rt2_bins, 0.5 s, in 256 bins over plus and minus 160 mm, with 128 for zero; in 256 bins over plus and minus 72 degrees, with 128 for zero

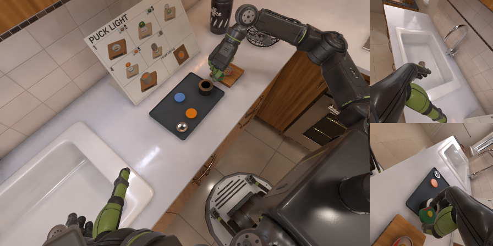R 519 -131 78, 16 6 -99, -29 96 1, 27, tips 15 17 124, 15 74 125, 6 45 63, -10 43 56, -22 42 51. L 305 375 351, 80 -19 -56, 0 -95 32, 96, tips 15 12 123, 21 -106 124, 4 -106 125, -13 -107 122, -28 -104 102. Base. Camera 183 267 684, 38 -24 -90, -62 -78 -5

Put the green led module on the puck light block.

0 128 86 128 128 128 164 223 128 128 128 128 128 128 128 128 128 128 128 128 128 128 128 128 128 128 128 128 128 0 128 128 128 128 128 128 128 128 128 128 128 128 128 128 128 128 128 128
